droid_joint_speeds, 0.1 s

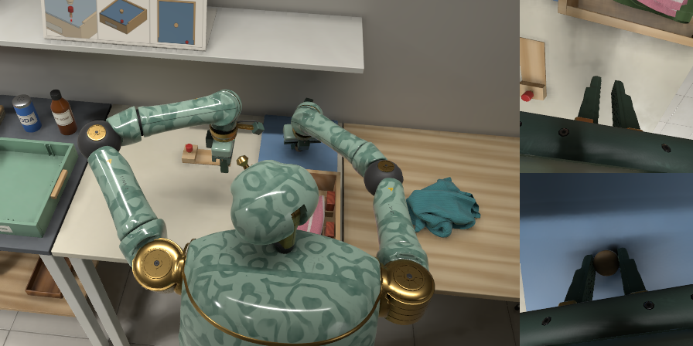R joints 100 2 -93 49 95 -79 64, 718 -18 32, 39 6 -92, 17 -99 1, 29. L joints 128 41 -102 109 142 -108 10, 490 175 170, 1 1 -100, -100 0 -1, 15. Torso joints 204. Base. Camera -399 2 1213, 64 6 -77, 11 -99 2

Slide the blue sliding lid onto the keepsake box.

[0.09, 0.10, 0.02, 0.22, 0.06, -0.13, 0.14, 0.82, 0.00, 0.00, 0.00, 0.00, 0.00, 0.00, 0.00, 0.86, 0.000, 0.000, 0.000, 0.00]
